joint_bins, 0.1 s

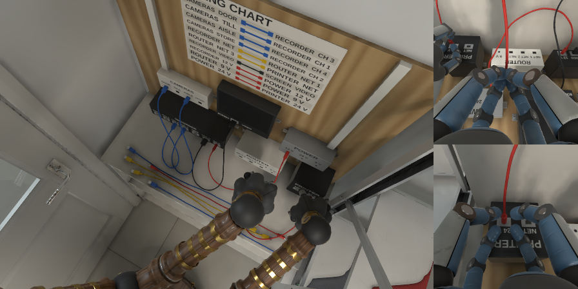R joints -13 19 32 93 1 -83 -67, 774 -353 88, 46 3 -89, 59 74 33, 28, tips 0 -24 179, 24 0 179, 0 24 179, -27 1 179. L joints -56 33 22 94 -29 -98 -19, 701 -163 250, 48 1 -88, -64 69 -34, 0, tips 0 8 179, 9 1 180, 0 -9 180, -11 0 180. Torso joints 530. Base. Camera 409 -166 1264, 33 17 -93, 48 -88 0

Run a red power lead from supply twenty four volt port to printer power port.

125 119 128 141 131 127 134 38 128 128 128 128 128 128 128 128 128 130 128 128 128 128 128 128 128 128 128 0 128 128 128 128 128 128 128 128 128 128 128 128 128 128 128 128
